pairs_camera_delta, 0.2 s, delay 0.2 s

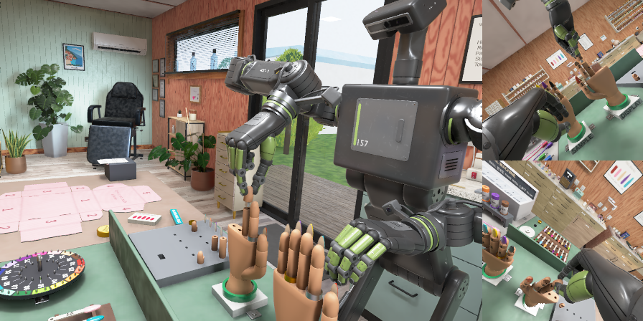R 13 48 564, -10 98 17, -84 1 -55, 0, tips 15 35 124, 16 55 126, 7 45 63, -10 42 56, -22 42 51. L 156 183 515, -67 74 -5, 67 64 38, 8, tips 15 -36 124, 21 -58 125, 4 -58 125, -12 -58 122, -28 -60 109. Camera 1218, 6 -98 -21

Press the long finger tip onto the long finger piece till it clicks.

R: position x=-1 y=-1 z=+2 grip=-1 thumb thumb_x=+1 thumb_y=+8 thumb_z=-2 index index_x=+1 index_y=-8 index_z=-3 middle middle_x=+0 middle_y=+0 middle_z=+0 ring ring_x=+1 ring_y=+0 ring_z=+0 little little_x=+1 little_y=+0 little_z=+0 | L: position x=+0 y=+0 z=+0 rotation rx=+0.0 ry=+0.0 rz=-0.1 grip=-1 thumb thumb_x=+0 thumb_y=+0 thumb_z=+0 index index_x=+0 index_y=+0 index_z=+0 middle middle_x=+0 middle_y=+0 middle_z=+1
